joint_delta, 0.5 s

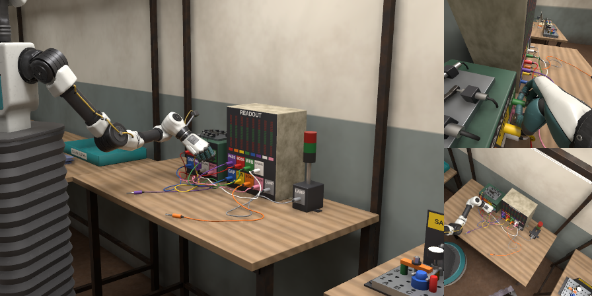R joints 23 24 64 -25 -80 128, 485 -575 944, 45 -29 -84, -53 -84 0, 0, tips 15 37 105, 18 59 108, 7 45 63, -10 43 56, -22 42 51. Torso joints 457. Base. Camera -1396 -1388 1435, 91 37 -21, 37 -93 0

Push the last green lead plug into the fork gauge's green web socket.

R511500482497518502499t506524484i506474481m500501499r500500500l500500500
